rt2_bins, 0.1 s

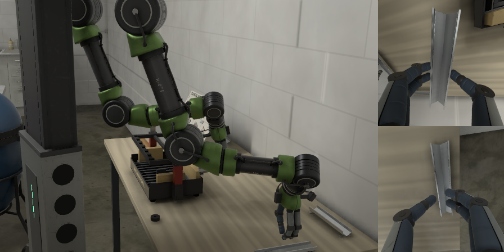R 445 -455 78, -2 1 -100, -29 -96 0, 17, tips 0 -18 146, 12 16 146, -12 17 146. L 495 -88 176, 11 -23 -97, 56 82 -13, 31, tips 0 23 144, 12 -25 146, -12 -25 146. Base. Camera -461 -1259 728, 54 80 -26, 83 -56 2

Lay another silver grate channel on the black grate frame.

0 127 126 127 128 128 129 220 128 128 128 128 128 128 128 128 128 140 138 135 126 123 128 222 128 128 129 128 129 127 128 128 128 128 128 128
